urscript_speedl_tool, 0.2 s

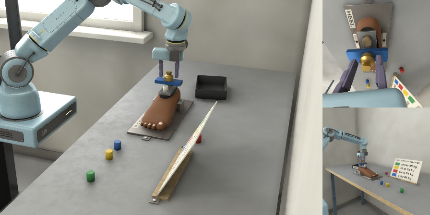R 57 527 1461, 0 100 0, 99 0 -14, 42. Camera 667, 1 41 91, 100 -2 0

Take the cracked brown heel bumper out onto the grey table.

speedl(in_tool([0.057, 0.004, 0.005, -0.01, 0.00, 0.68]), a=5)
rq_move(107)
